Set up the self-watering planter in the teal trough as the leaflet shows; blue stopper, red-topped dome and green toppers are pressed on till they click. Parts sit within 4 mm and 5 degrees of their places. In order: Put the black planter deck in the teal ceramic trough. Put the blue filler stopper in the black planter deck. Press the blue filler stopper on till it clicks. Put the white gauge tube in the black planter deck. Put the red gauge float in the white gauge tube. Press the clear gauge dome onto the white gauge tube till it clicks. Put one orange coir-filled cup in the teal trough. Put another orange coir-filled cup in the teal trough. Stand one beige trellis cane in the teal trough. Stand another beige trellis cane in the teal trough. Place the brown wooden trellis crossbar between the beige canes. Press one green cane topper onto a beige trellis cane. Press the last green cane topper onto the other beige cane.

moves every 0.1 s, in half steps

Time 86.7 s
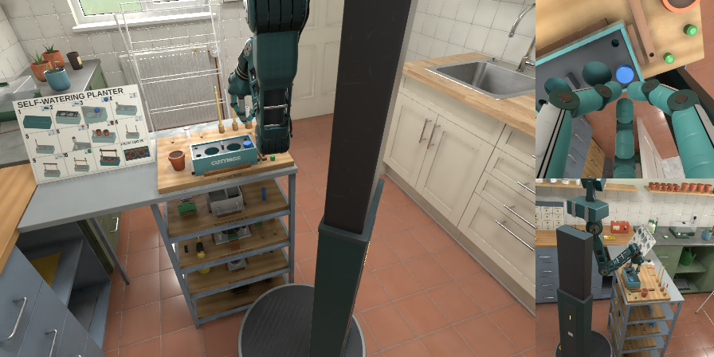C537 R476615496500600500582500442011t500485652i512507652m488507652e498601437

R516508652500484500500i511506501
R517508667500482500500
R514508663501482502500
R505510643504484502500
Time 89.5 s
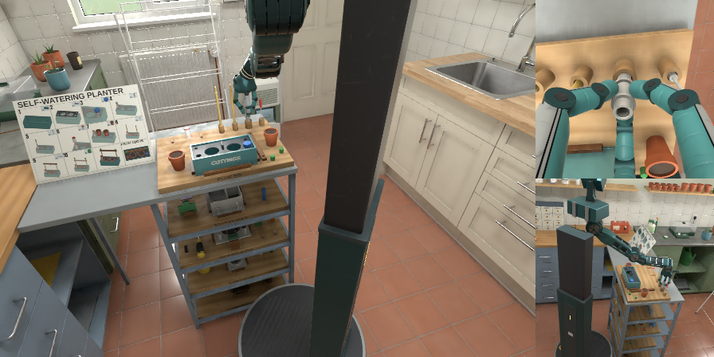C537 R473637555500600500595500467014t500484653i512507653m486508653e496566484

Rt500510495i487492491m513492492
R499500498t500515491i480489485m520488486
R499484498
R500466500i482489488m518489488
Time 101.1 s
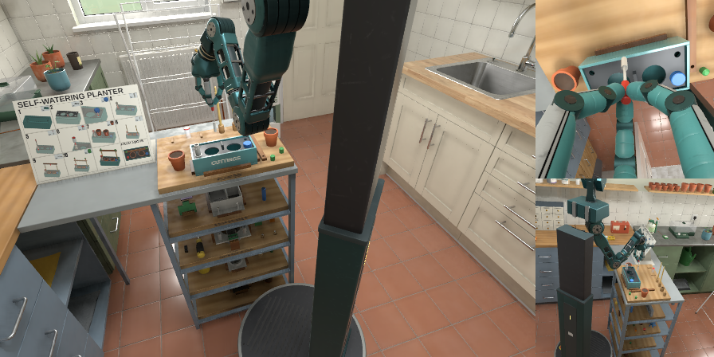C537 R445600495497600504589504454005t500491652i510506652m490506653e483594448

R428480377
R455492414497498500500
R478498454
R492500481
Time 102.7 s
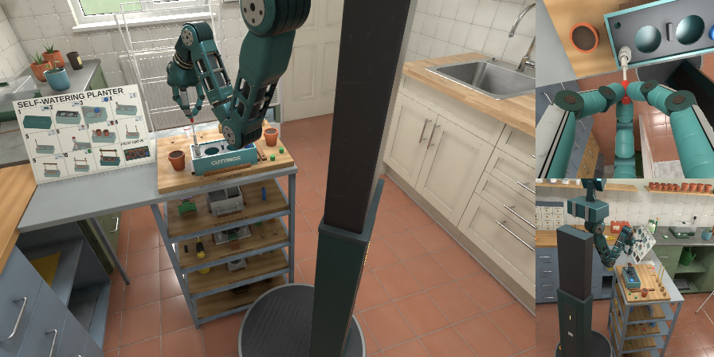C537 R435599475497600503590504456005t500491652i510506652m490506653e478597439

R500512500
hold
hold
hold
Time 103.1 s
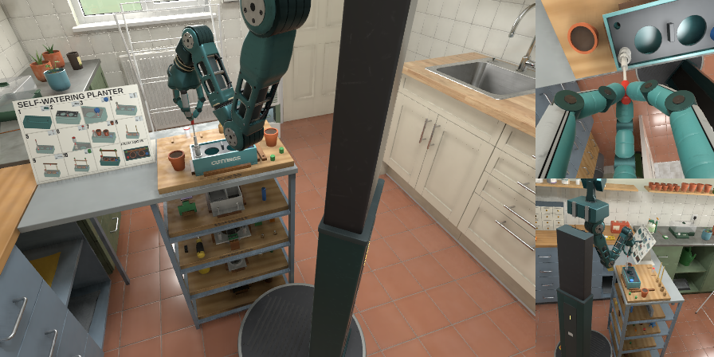C537 R435601475497600503590504456005t500491652i510506652m490506653e479597438

R498520501
R497540502499500498500
R497554502
R497554502499500498500
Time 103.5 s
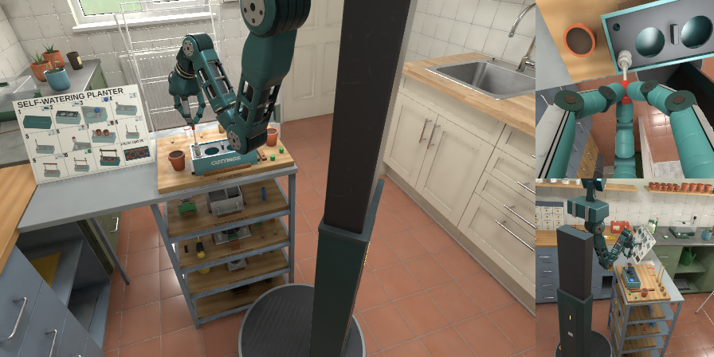C537 R434608476498600502590503456005t500491652i510506652m490506652e482599434

R497556502499500498500
R495556503499500498500
R495556503499500498500
R497552502499500498500
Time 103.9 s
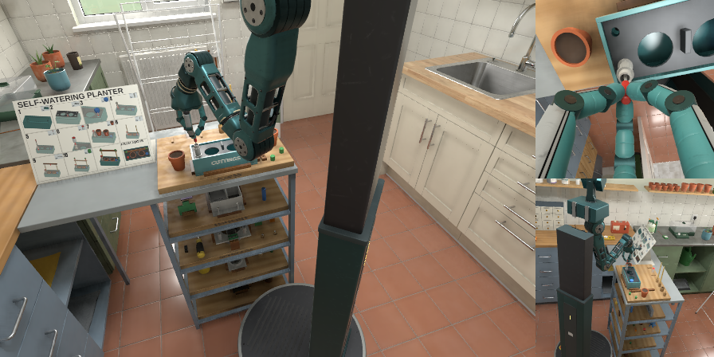C537 R433619476499600501590501456005t500491652i510506652m490506652e486601430

R498538501
R500524500
R500512500500500500500
R500504500
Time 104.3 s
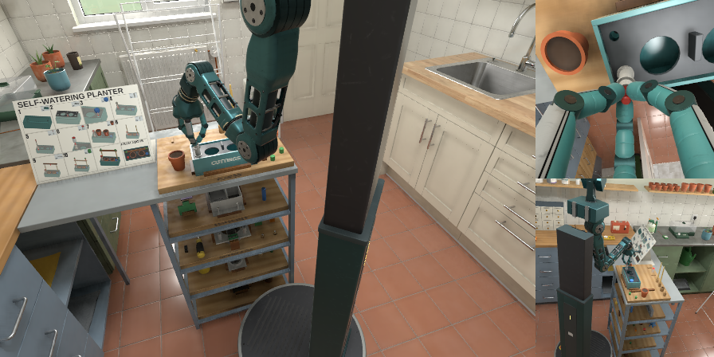C537 R433625477500600501590501456005t500491652i510506652m490506652e488602428

hold
hold
Rt500508496i488493493m512493493
R500500500t500503498i495497497m505497497
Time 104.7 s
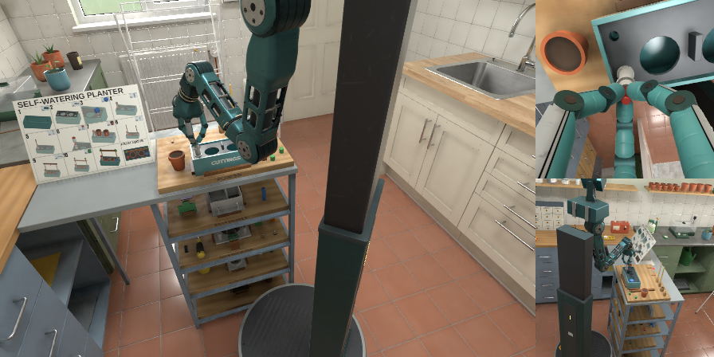C537 R433625477500600501590500456005t500491652i510506652m490506652e488602428

Rt500499500i501500500m499500500
Rt500499500
Rt500498500i501501500m499501500
R498496501t500498500i502501500m498501500
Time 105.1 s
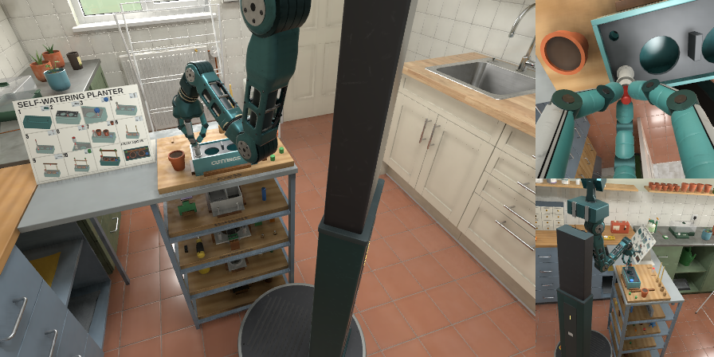C537 R433625477500600501590500456008t500489652i511506653m488507653e488602428

R498476501t500495500i504502500m496502500
R493456507498504501500t500490500i508505500m492505500
R473464546498508501500t500485500i512507500m488507500
R454488588500512500500
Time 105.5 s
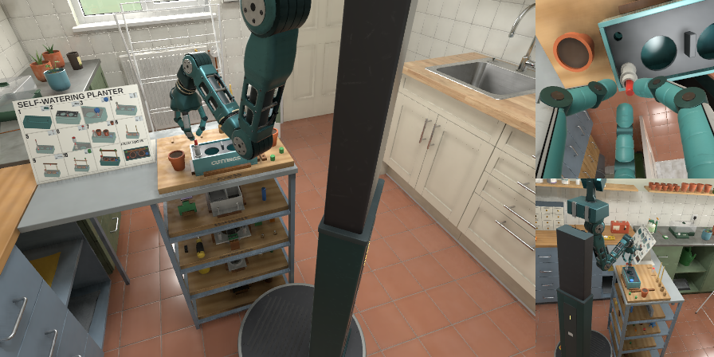C537 R431619480499600500589501453026t500479652i518511653m481511653e484600433

R448514617502514499500
R449528626503516500500m498501500
R455536627504518502500
R459538626505518504500
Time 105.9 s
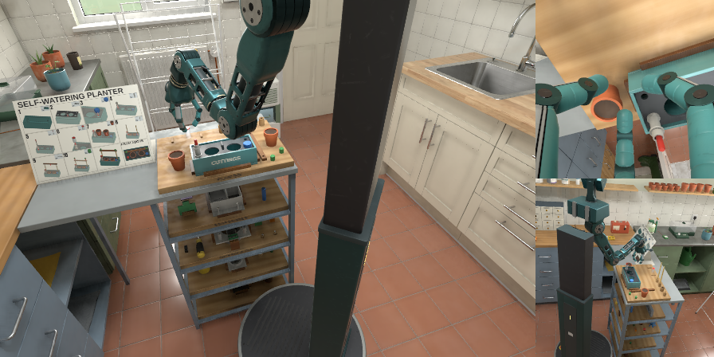C537 R420623504500600500583500444040t500472652i524514653m476514653e474592447

R461540625508518504500
R461540622508518504500
R464542613511516505500
R468540598513514508500
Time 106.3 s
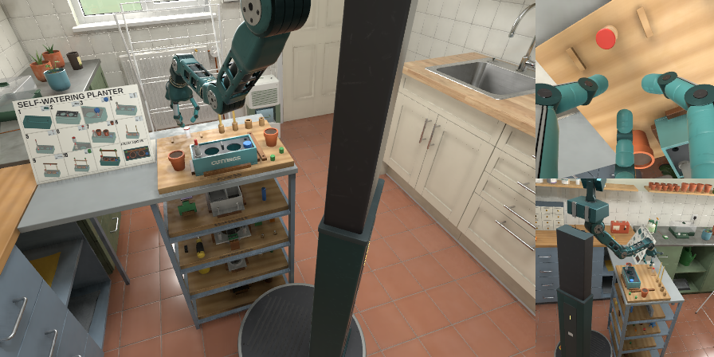C537 R412631529498600504575504434040t500472652i525514653m476514653e466579462

R478538567513510508500
R489530537512506506500
R498518514
hold
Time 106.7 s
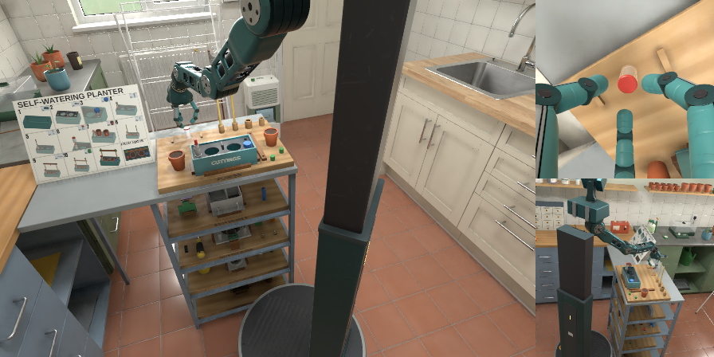C537 R409638538495599510572511431040t500472652i525514653m476514653e463573467

hold
hold
hold
hold
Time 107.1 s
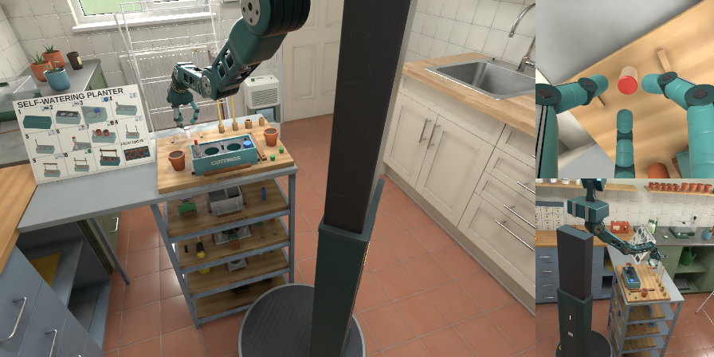C537 R409638538495599511572511431040t500472652i525514653m476514653e463573467

R500522500
R500542500
R500546500
R500532503
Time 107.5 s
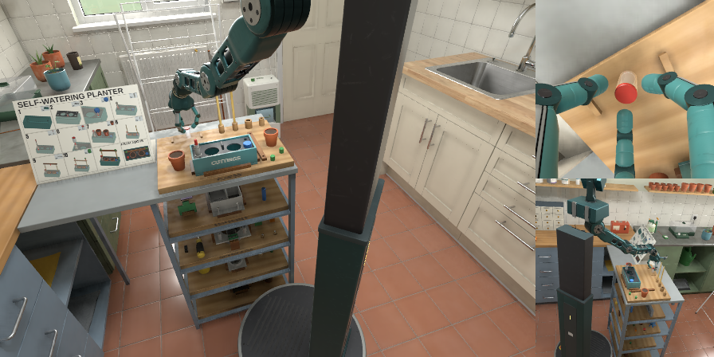C537 R409644538495599511572511431040t500472652i525514653m476514653e462570469

R500520500
R500506500
hold
hold
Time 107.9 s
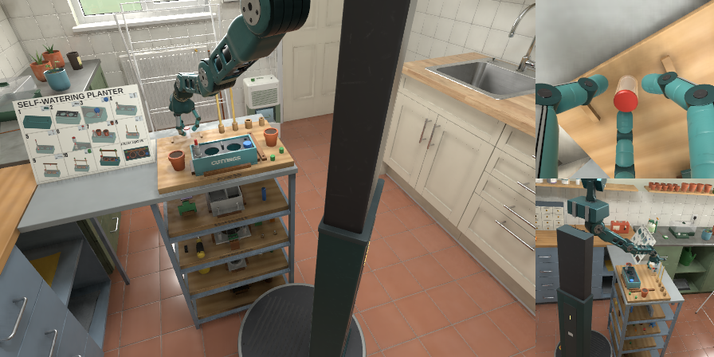C537 R409646539495599511572512431040t500472652i525514653m476514653e461568470

hold
hold
Rt500505500i495497499m505497499
hold
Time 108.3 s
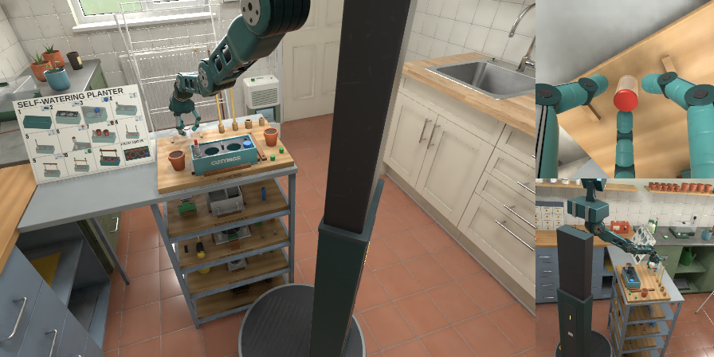C537 R409646539495599511572512431038t500473652i524514653m476514653e461568470

Ri495497500m505497500
Rt500505500i496498500m504498500
Ri496498500m504498500
Rt500505500i496497500m504497500
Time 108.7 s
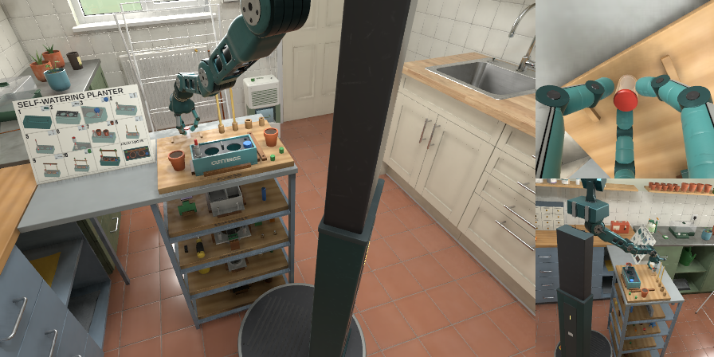C537 R409646539495599511572512431025t500480652i518511652m482510652e461568470

Rt500505500i496498500m504498500
Rt500505500i499500500m499500500
Rt500502499i496498498m504498498
Rt500507496i488493494m512493494
